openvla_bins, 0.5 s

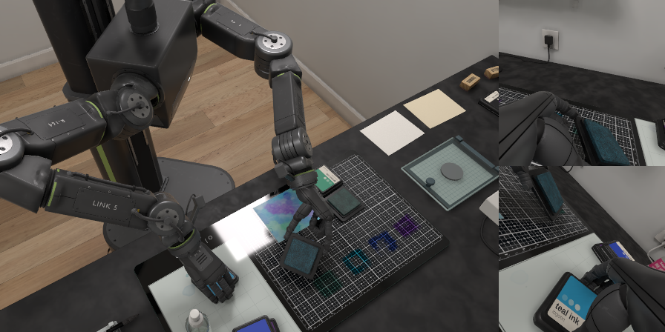R -72 233 888, 3 58 81, 74 53 -41, 70, tips 13 -2 105, 18 81 106, 4 81 105, -10 81 102, -23 78 90. L 120 158 884, -31 94 12, -91 -33 26, 49, tips 13 3 105, 13 -80 106, 6 -38 52, -9 -36 47, -18 -35 43. Camera 863, 0 -62 -79

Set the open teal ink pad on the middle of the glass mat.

128 128 128 128 128 128 247 128 113 127 129 138 127 128 134 128 128 132 128 128 131 127 128 128 128 128 128 128 108 128 128 128 128 128 128 128 128 128 128 128 128 128 128 128
